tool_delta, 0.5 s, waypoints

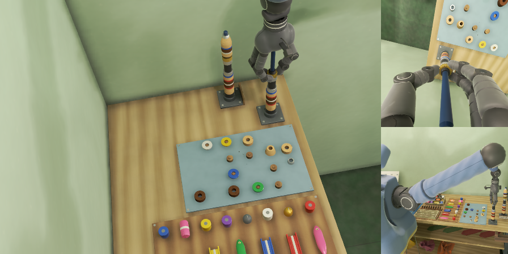R 130 1023 942, 0 100 0, -95 0 -31, 16, tips 0 -21 175, 15 16 176, -15 18 177. Base. Camera 1220, -9 80 60, 99 11 0

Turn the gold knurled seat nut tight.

R500500496500500487501t500498500i500502500m500502500 B500500500
